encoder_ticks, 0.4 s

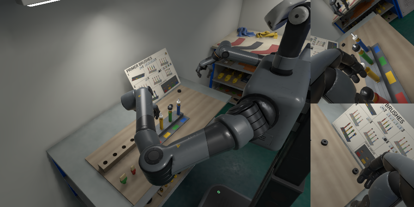R joints -17 61 13 126 65 -65 1, 470 -391 175, 0 0 -100, 94 35 0, 34, tips 17 21 124, 26 72 125, 6 72 124, -13 40 66. L joints 46 67 -47 112 104 -64 -45, 513 144 174, -1 -1 -100, -2 100 0, 46, tips 17 -16 123, 26 -78 125, 6 -78 125, -13 -40 67. Torso joints 749. Camera 37 711 875, 48 -61 -63, -81 -58 -6
1857,2741,2201,3482,2782,1307,2055,34,17,21,124,26,72,125,6,72,124,-13,40,66,2573,2815,1508,3319,3230,1325,1541,46,17,-16,123,26,-78,125,6,-78,125,-13,-40,67,749

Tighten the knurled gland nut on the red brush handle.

1856,2741,2202,3482,2782,1307,2055,34,17,22,123,26,73,125,6,72,124,-13,40,66,2556,2801,1495,3309,3210,1341,1528,45,17,-16,124,27,-78,125,6,-78,125,-13,-41,67,749
